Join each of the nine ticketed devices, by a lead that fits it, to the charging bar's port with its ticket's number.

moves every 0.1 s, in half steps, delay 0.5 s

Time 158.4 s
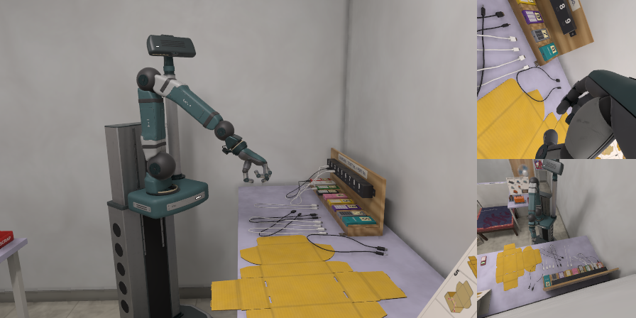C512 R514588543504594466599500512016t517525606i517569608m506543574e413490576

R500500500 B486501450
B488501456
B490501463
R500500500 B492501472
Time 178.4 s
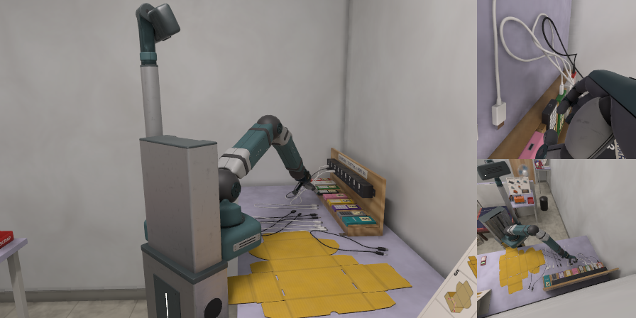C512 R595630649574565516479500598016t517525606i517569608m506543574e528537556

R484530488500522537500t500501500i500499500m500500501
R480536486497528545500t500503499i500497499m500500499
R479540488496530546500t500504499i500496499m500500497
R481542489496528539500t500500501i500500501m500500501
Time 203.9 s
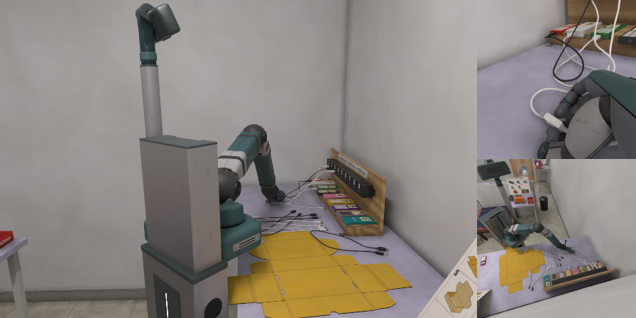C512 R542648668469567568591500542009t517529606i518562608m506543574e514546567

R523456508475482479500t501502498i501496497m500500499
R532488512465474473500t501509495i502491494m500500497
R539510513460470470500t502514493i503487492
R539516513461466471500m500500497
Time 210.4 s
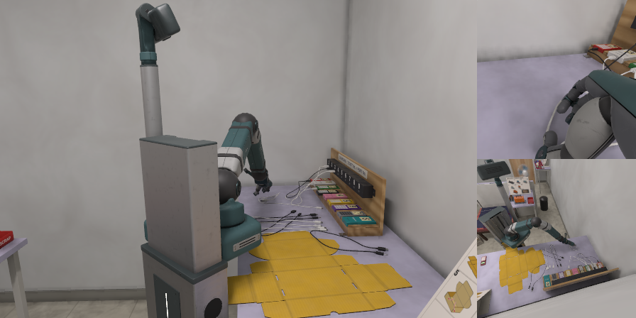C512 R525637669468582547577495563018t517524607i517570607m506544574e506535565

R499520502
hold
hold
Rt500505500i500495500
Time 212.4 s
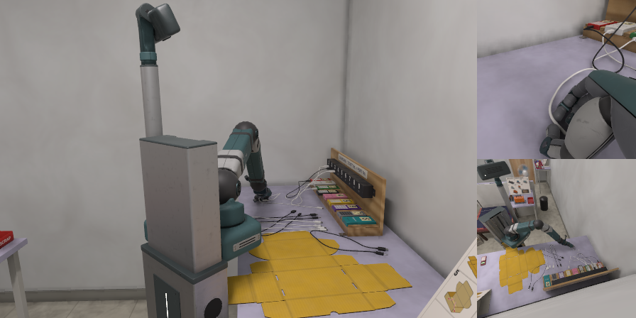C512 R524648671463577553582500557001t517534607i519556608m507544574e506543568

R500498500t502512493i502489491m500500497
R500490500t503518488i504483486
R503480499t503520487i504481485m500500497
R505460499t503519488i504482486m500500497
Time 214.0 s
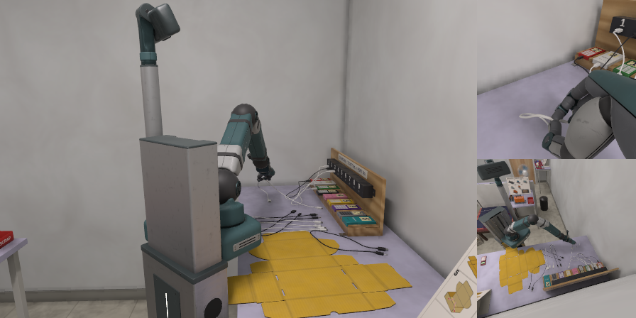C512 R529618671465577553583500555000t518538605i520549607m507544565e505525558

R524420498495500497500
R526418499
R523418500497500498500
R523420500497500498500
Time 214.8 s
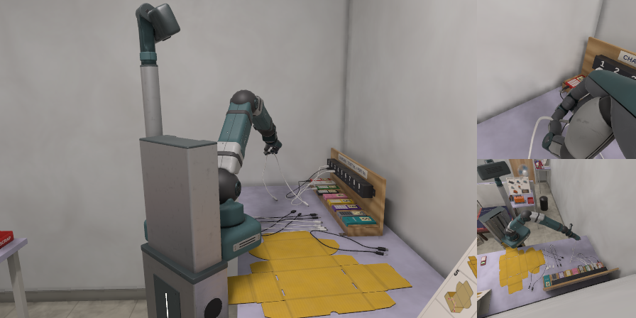C512 R538583670468581550584500554000t518538605i520549607m507545563e505513547

hold
R500500500
hold
hold
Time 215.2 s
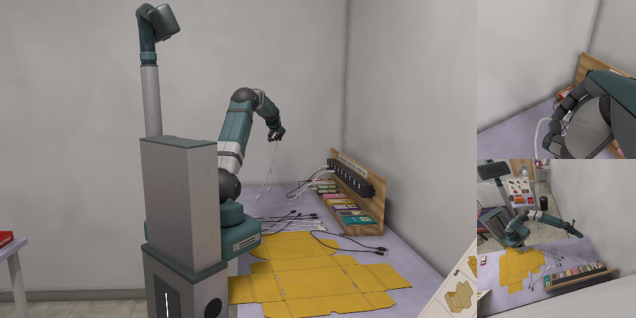C512 R543566670470583547584500554000t518538605i520549607m507545563e506511545

hold
hold
hold
hold
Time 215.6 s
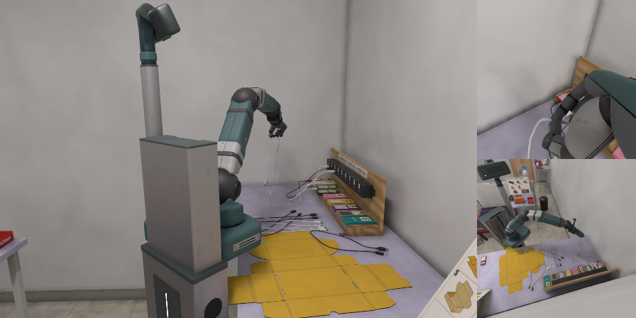C512 R544563670470583547584500554000t518538605i520549607m507545563e506511545

hold
hold
hold
hold
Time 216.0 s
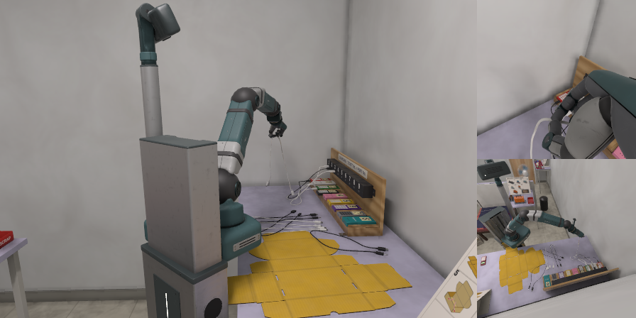C512 R544563670470583547584500554000t518538605i520549607m507545563e506511545

hold
hold
hold
hold
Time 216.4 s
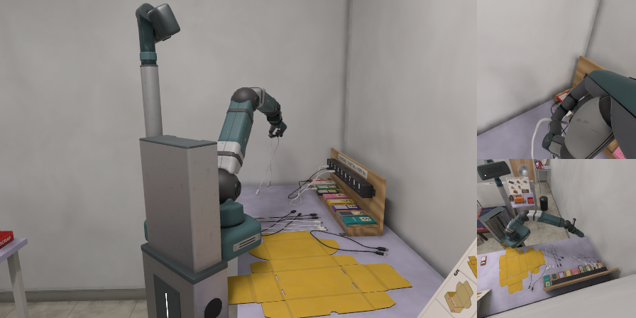C512 R544563670470583547584500554000t518538605i520549607m507545563e506511545

hold
hold
hold
hold
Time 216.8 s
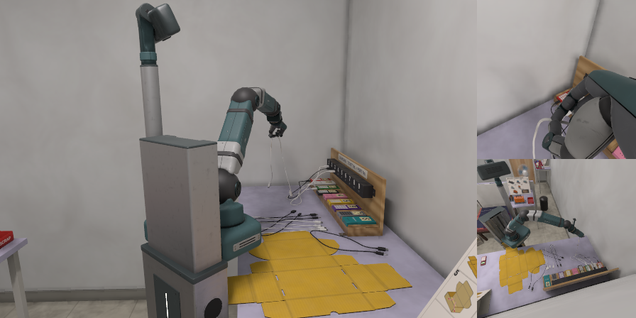C512 R544563670470583547584500554000t518538605i520549607m507545563e506511545

hold
hold
hold
hold
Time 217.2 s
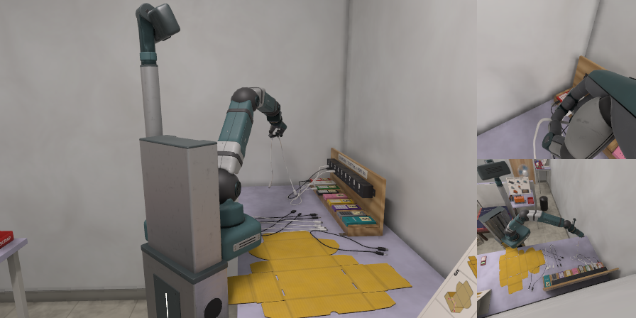C512 R544563670470583547584500554000t518538605i520549607m507545563e506511545

hold
hold
hold
hold
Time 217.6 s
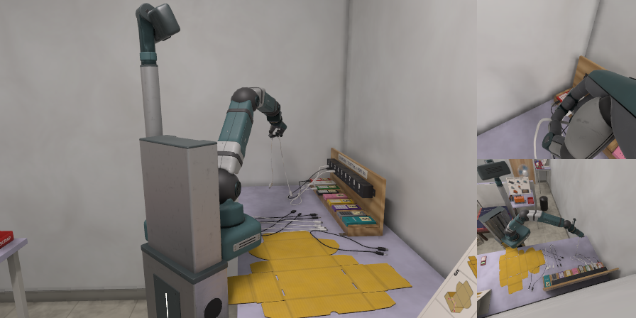C512 R544563670470583547584500554000t518538605i520549607m507545563e506511545

hold
hold
hold
hold
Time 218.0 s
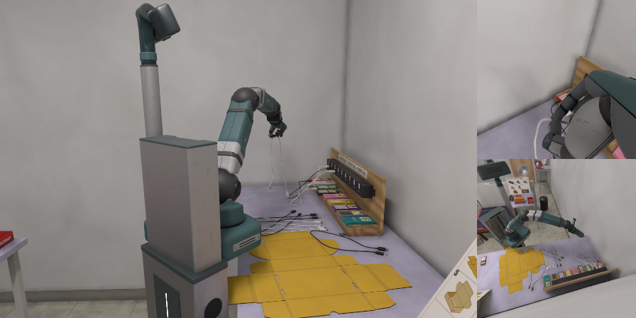C512 R544563670470583547584500554000t518538605i520549607m507545563e506511545

hold
hold
hold
hold
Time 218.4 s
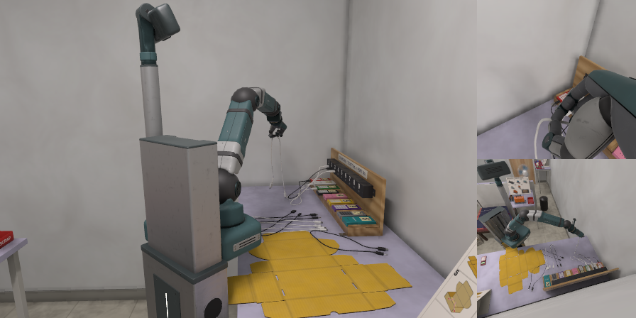C512 R544563670470583547584500554000t518538605i520549607m507545563e506511545

hold
hold
hold
hold
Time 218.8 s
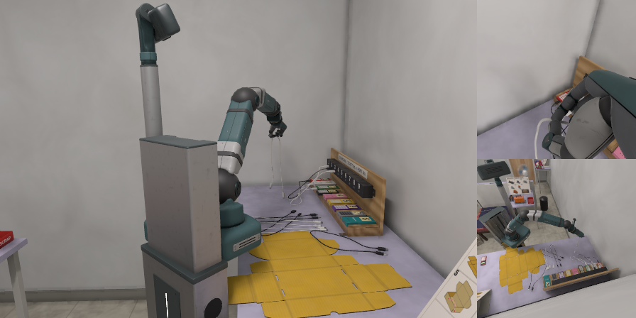C512 R544563670470583547584500554000t518538605i520549607m507545563e506511545

hold
hold
hold
hold
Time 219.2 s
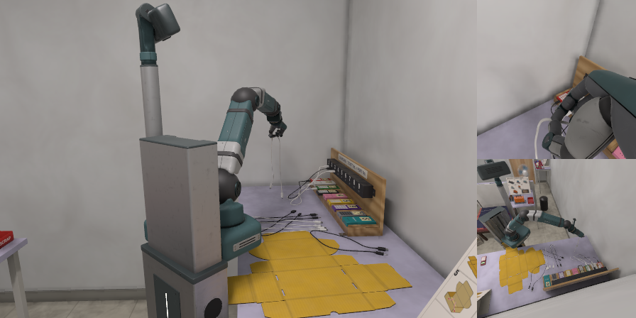C512 R544563670470583547584500554000t518538605i520549607m507545563e506511545

hold
hold
hold
hold
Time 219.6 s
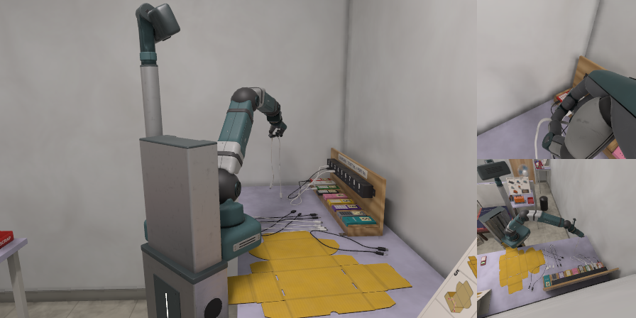C512 R544563670470583547584500554000t518538605i520549607m507545563e506511545

hold
hold
hold
hold
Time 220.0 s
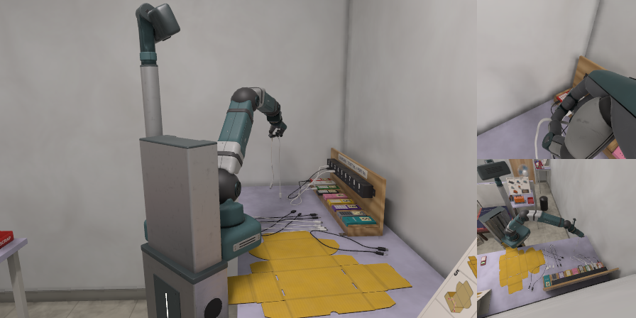C512 R544563670470583547584500554000t518538605i520549607m507545563e506511545

hold
hold
R502500501499498497500
R504502500490488490500
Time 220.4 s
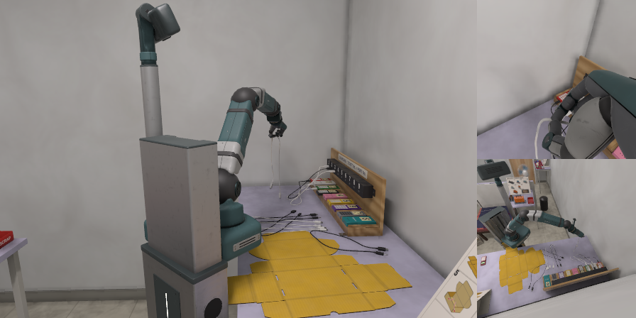C512 R544563670470583547584500554000t518538605i520549607m507545563e506511545

R508506502481478480500
R513510505474468473500
R516512504470460469500
R512514503470456469500
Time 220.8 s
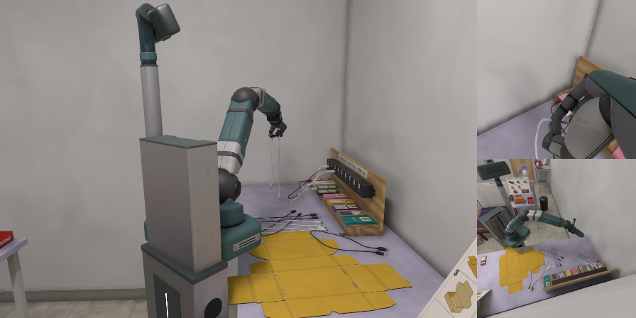C512 R544563670470583547584500554000t518538605i520549607m507545563e506511545

R507516500474460473500
R489522487484472484500
R473530475492486493500
R461532468498494499500
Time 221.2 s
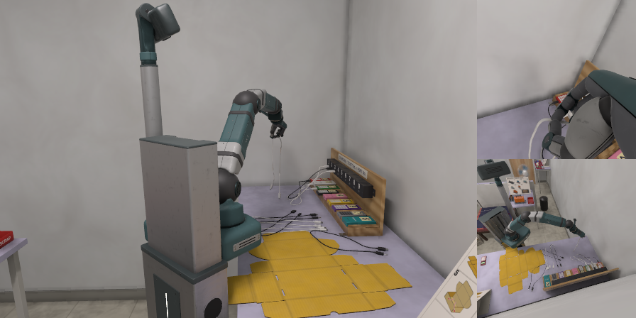C512 R546564670475592532575497566000t518538605i520549607m507545563e508515549

R461536468500496500500
R461540468
R458544469501498503500
R455550470501498503500
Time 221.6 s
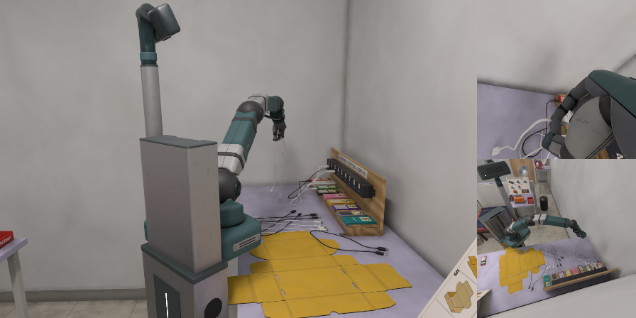C512 R548569668488599508553499585000t518538605i520549607m507545563e510522554

R455554470501498503500
R455556470501498503500
R456556468501498503500
R456556468502498504500
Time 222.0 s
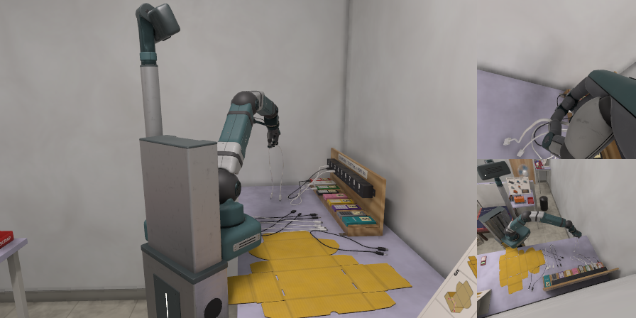C512 R539577661488599507550500587000t518538605i520549607m507545563e505513548

R456556468
R457556466501498503500
R457556466501498503500
R458556464501500503500
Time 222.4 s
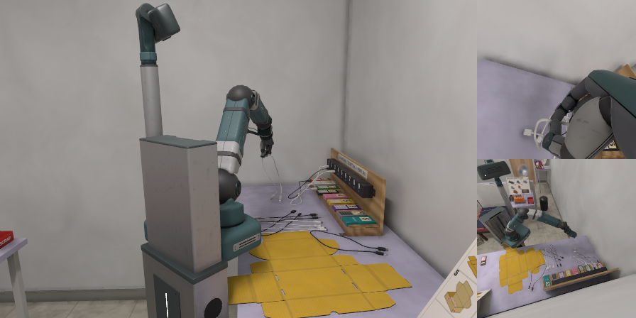C512 R530588655486599508549499587000t518538605i520549607m507545563e502509543

R461556464500500504500
R461558464501498503500
R461558464501498503500
R461558464502500504500
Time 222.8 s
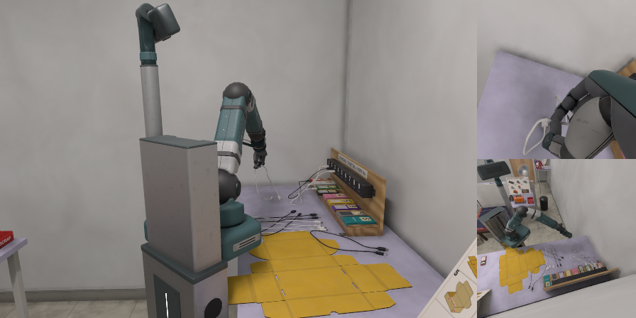C512 R520600648484598510548499588000t518538605i520549607m507545563e499506541

R464558463502500504500
R470560469501498503500
R475560474
R480562482
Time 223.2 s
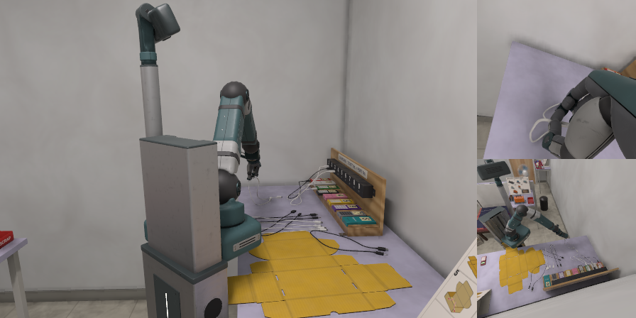C512 R512613640482598510547499588000t518538605i520549607m507545563e497506541

R486560488
R492560493500500500500
R496558495500500500500
R498554496
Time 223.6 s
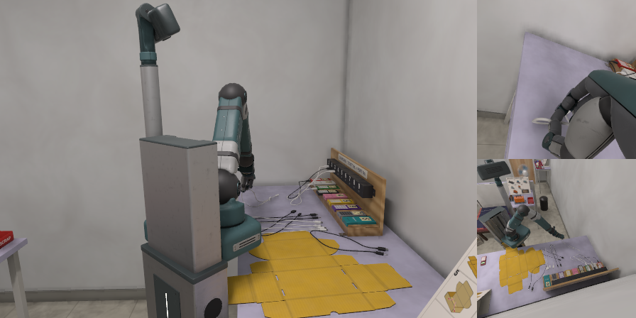C512 R504625633479597512546499589000t518538605i520549607m507545563e495508544

R498544496
R498526499500500500500
hold
hold
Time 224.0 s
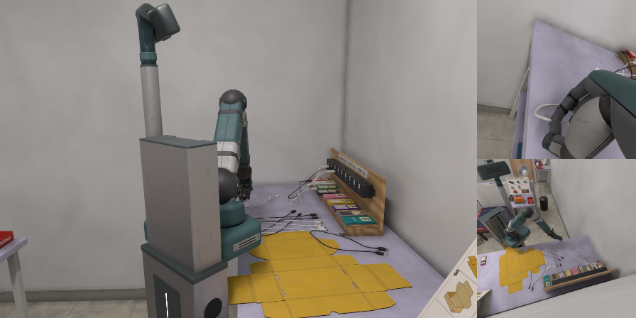C512 R501639630479597511545500589000t518538605i520549607m507545563e495514551

hold
Rt502517490i503485488m500500501
Rt501507496i501496495m500498503
Rt500494501i499512500m500499508
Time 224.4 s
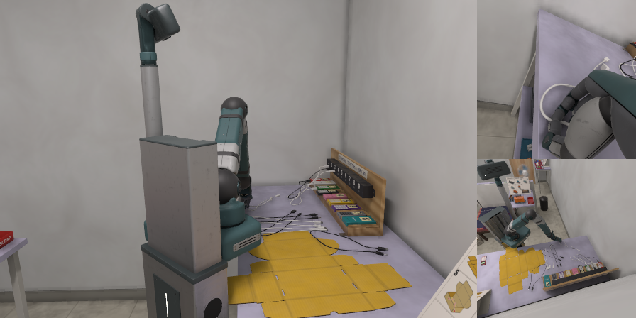C512 R501648629478597511545500589000t518538605i520549607m507545563e496519556

Rt499487502i497520501m500499506
Rt499485503i497519501m499500504
Rt499489502i498512501m499500505
Rt500496500i500503500
Rt500499499
R501492498
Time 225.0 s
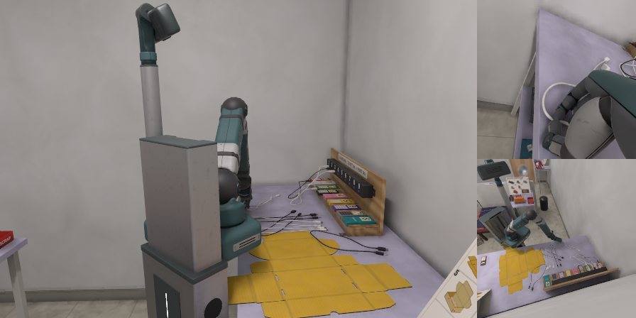C512 R501648629478597511545500589000t518538605i519553607m507544566e496520556

R501472498
R503450502
R509436508500496496500
R521440524498486487500
